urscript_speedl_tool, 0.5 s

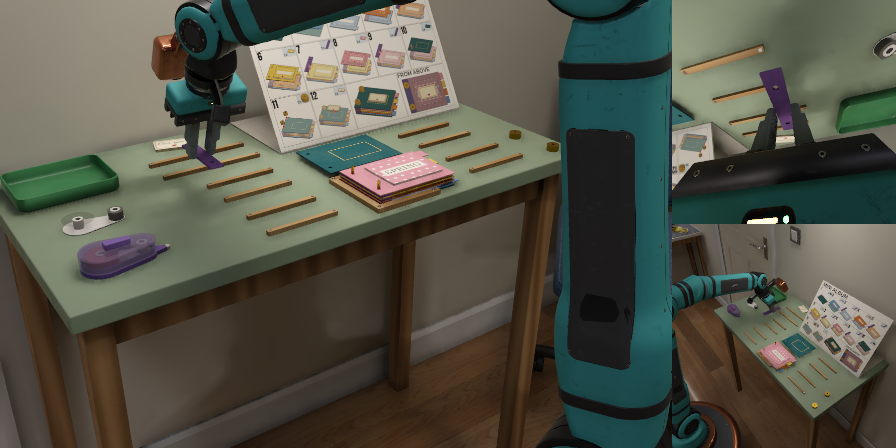R -213 466 1157, -20 93 31, -84 0 -55, 21. Camera 1340, 0 46 89, 100 0 0

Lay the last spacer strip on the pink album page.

speedl(in_tool([0.132, -0.189, -0.047, 0.00, 0.00, 0.00]), a=5)
rq_move(231)
